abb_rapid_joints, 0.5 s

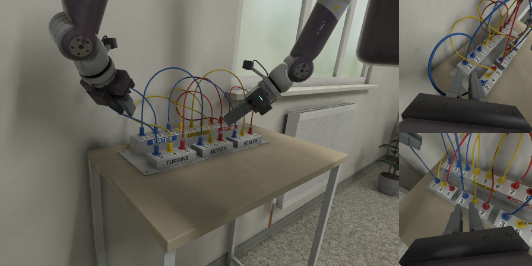R joints -17 22 95 44 145 29 15, 479 2 118, 55 45 -70, 64 -77 0, 18. L joints 25 80 -9 80 72 47 40, 593 264 147, 42 -58 -70, -82 -58 -2, 18. Torso joints 901. Base. Camera 10 507 284, 73 -62 -30, -63 -78 6
T_ROB_R: MoveAbsJ [-16.8,21.6,95.3,43.9,145.1,28.8,15.0], vmax, fine, tool0;
T_ROB_R: g_MoveTo 18.2;
T_ROB_L: MoveAbsJ [24.9,79.7,-9.4,79.8,72.1,47.4,39.9], vmax, fine, tool0;
T_ROB_L: g_MoveTo 18.1;
Set_torso [900.9];
Set_base [0.0,0.0,0.0];

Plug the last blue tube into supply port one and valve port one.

T_ROB_R: MoveAbsJ [-0.5,8.2,82.3,74.9,127.9,35.4,16.1], vmax, fine, tool0;
T_ROB_L: MoveAbsJ [29.1,64.0,-5.3,95.8,75.7,45.9,35.5], vmax, fine, tool0;
Set_torso [897.1];
Set_base [0.2,-0.1,0.0];
